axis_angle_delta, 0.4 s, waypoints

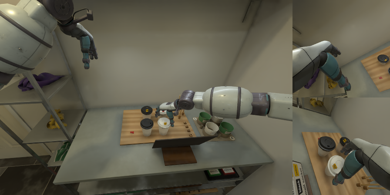R 686 -205 152, 0 -1 -100, 80 60 0, 109, tips 21 -7 154, 34 123 155, 10 122 155. L 743 196 561, 0 0 -100, -100 0 0, 119, tips 22 14 152, 30 -130 154, 6 -130 154. Base. Camera 138 -10 748, 81 -10 -58, -12 -99 0

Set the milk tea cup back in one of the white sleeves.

right position: -0.3 -0.1 -3.4; gripper: 10.3; thumb: 0.0 0.1 -0.1; index: 0.0 -0.3 0.0; middle: -0.1 -0.1 0.0
left position: 0.0 0.0 0.0
base: 0.0 0.0 0.0
